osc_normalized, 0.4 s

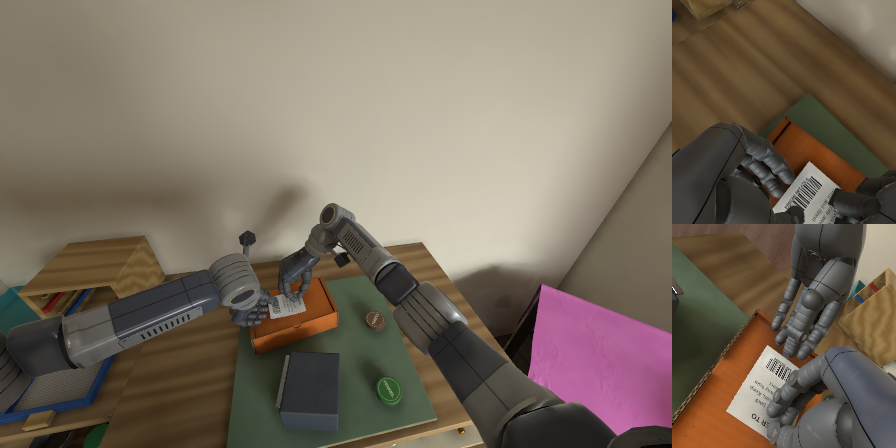R 606 -5 91, -1 5 -100, -19 98 5, 0, tips 15 40 124, 23 55 125, 6 56 125, -10 40 66, -22 39 59. L 574 65 111, 29 -56 -77, -35 -81 46, 18, tips 15 -32 124, 21 -67 125, 4 -62 125, -12 -62 122, -27 -64 109. Base. Camera 120 -16 644, 81 -16 -56, -19 -98 0

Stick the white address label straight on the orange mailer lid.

[0.000, 0.000, 0.000, 0.000, 0.000, 0.000, 0.83, -0.002, -0.021, 0.005, 0.000, 0.000, 0.000, 0.000, 0.000, 0.000, 0.000, 0.000, 0.000, 0.000, 0.000, 0.000, -0.001, 0.003, -0.004, 0.000, 0.000, 0.000, 0.67, 0.000, 0.000, 0.000, 0.000, 0.024, 0.000, 0.000, 0.000, 0.000, 0.000, 0.000, 0.000, 0.000, 0.000, 0.000, 0.000, 0.000, 0.000]
